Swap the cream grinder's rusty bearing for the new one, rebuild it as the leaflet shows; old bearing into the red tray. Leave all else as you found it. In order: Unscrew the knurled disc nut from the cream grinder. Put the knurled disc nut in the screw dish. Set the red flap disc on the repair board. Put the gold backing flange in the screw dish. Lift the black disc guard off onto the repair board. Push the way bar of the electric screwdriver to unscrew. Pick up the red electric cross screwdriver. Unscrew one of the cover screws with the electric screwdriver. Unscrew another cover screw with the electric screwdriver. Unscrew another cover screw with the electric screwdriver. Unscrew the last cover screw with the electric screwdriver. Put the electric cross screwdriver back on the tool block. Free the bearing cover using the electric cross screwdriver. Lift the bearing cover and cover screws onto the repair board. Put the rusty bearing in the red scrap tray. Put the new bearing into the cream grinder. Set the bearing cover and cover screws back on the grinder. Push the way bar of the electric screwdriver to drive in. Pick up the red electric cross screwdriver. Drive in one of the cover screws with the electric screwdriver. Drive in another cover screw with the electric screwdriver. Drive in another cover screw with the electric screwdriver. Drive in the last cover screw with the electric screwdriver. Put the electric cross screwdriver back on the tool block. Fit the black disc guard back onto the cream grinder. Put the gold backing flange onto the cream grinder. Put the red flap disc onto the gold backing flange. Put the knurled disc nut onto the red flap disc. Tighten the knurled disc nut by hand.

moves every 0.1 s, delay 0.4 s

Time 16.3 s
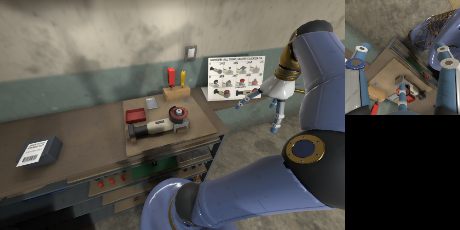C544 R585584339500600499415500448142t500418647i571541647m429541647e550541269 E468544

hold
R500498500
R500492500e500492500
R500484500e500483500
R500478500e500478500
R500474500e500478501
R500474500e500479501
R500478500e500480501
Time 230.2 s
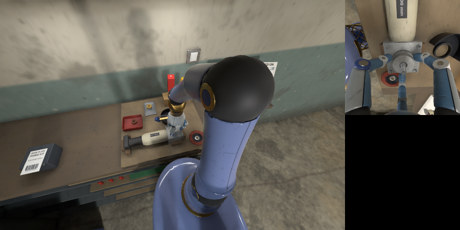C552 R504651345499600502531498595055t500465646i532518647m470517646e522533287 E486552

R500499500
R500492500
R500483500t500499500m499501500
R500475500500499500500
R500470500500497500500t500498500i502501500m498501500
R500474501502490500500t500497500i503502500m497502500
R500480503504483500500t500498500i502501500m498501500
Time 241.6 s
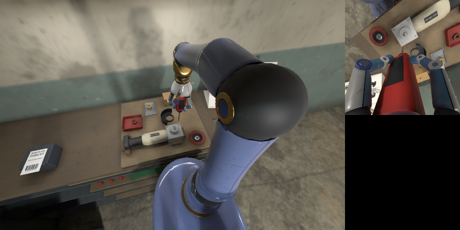C552 R510618356500600500432500573040t500469645i522513646m476514646e526531279 E486552

R500508500
R500509500
Ri464479472m537478473
R500509500
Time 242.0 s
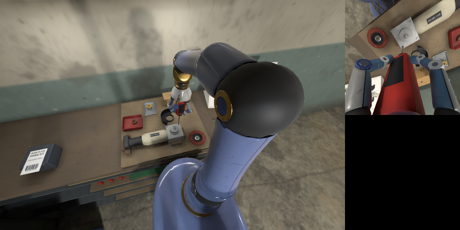C552 R510622355500600501432499573040t500469645i522513646m476514646e526531280 E486552

hold
R500510500
hold
hold
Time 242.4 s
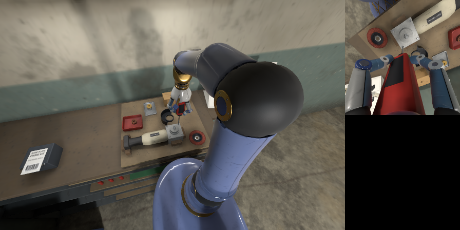C552 R510622355500600501432499573040t500469645i522512645m476515645e526531281 E486552

hold
hold
R500510500
hold
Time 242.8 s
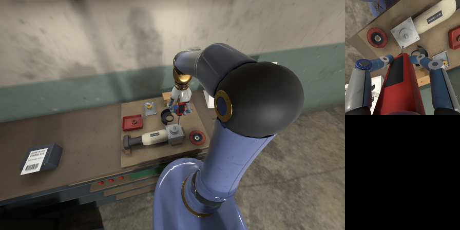C552 R510622355500600501432499573040t500469645i522512645m477515645e526531281 E486552

hold
R500510500
hold
hold
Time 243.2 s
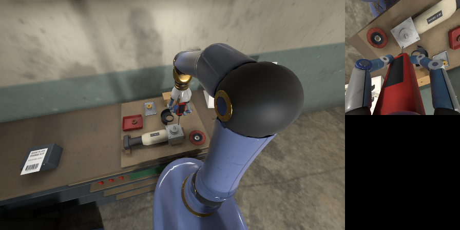C552 R510622355500600501432499573040t500469645i522512645m477515645e526531281 E486552

R500510500
hold
hold
R500510500
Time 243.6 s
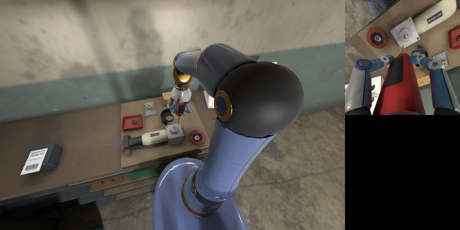C552 R510622355500600501432499573040t500469645i522512645m477515645e526531281 E486552

hold
hold
hold
hold
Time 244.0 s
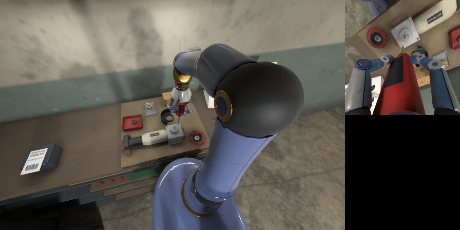C552 R510623355500600501432499573040t500469645i522512645m477515645e526531281 E486552

hold
hold
hold
hold
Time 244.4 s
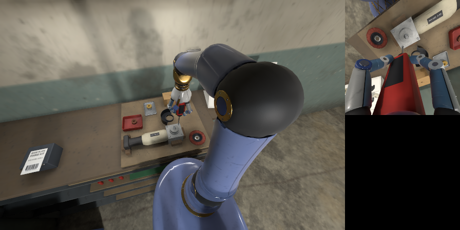C552 R510623355500600501432499573040t500469645i522512645m477515645e526531281 E486552

hold
R501508500498501500500
R501506500498496500500
R501504500499490500500
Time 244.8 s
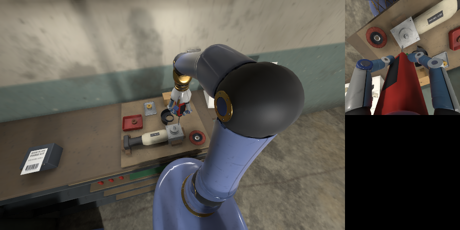C552 R510623355500600502430498572038t500473645i526504645m483522644e526531280 E486552

R501503500499487500500
R500502500499486500500
R500501500499488499500
R501500500499490499500
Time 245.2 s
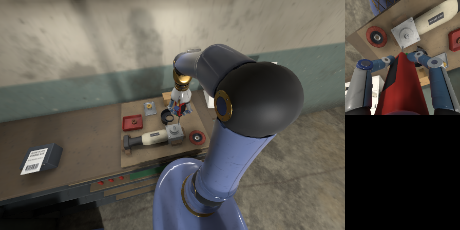C552 R510623355499600501425499566038t500473645i526505645m483521644e526531280 E486552

R501497499499492500500
R501494499
R501490500500504499500i462485474m532473474
R501485499500511499500
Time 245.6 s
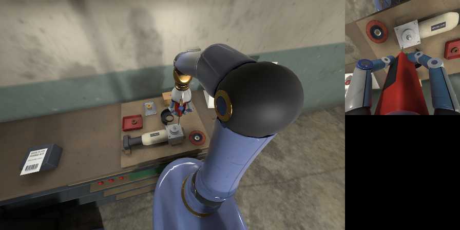C552 R510623355499600501414499551038t500473645i525505645m482521645e526531280 E486552

R502487491500511499500
R504493484499509500500
R506493475499510500500
R508491470499512499500
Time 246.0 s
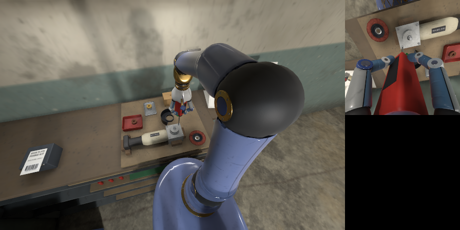C552 R510620355500600501415499553038t500472645i525505645m482520645e526531279 E486552

R508492472499510499500
R506494479499508499500i462485474m533474474
R503497490
hold
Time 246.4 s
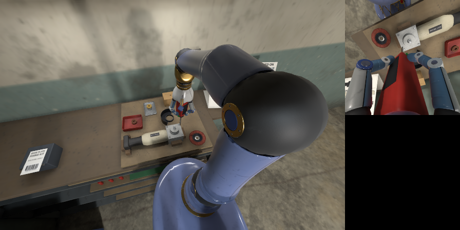C552 R512617347500600500425500566038t500472645i525505645m482520645e528531268 E486552

hold
R500499500500500500500
hold
hold
